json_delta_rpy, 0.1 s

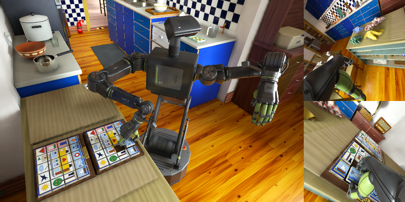R 463 -94 33, 0 -1 -100, 76 -65 1, 27, tips 17 19 107, 16 76 108, 6 45 62, -10 43 56, -22 42 50. L 327 431 310, 0 0 -100, -100 0 0, 96, tips 15 12 123, 21 -106 124, 4 -106 125, -13 -107 122, -28 -104 102. Base. Camera 1016 185 813, -75 -23 -62, -32 95 4

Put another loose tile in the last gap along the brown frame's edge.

{"right": {"position": {"x": 0.4, "y": -0.2, "z": -3.3}, "grip": 0.12}}
